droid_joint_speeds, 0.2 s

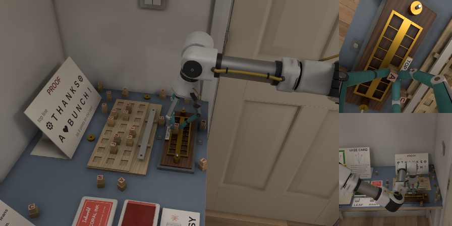R joints 19 55 -26 94 55 -80 -2, 539 -487 56, 16 3 -99, 93 34 16, 9, tips 0 -19 199, 6 4 200, -5 4 199. Torso joints 488. Base. Camera 234 145 691, 35 -68 -64, -87 -49 5

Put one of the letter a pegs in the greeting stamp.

[0.10, -0.04, -0.03, -0.11, 0.07, -0.08, -0.07, 1.00, 0.000, 0.000, 0.000, 0.000, 0.000, 0.000, 0.000, 0.000, 0.000, 0.000, 0.000, 0.000, 0.00]
